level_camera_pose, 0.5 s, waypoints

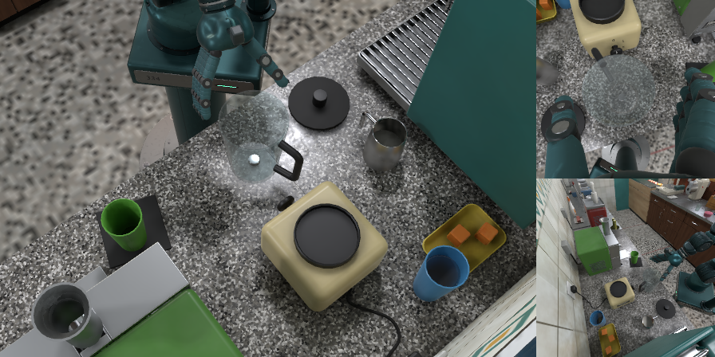R -33 908 591, 24 76 -60, -93 -1 -38, 126, tips 0 -77 145, 35 74 147, 12 74 147, -12 74 147, -35 74 147. Camera 1134, 1 91 42, 100 -2 0
R492727398524576440407499462126t500500500i500500500m500500500r500500500l500500500

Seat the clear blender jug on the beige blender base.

R494728399525577441408500462126t500498499i500502499m500502499r500502499l500502499
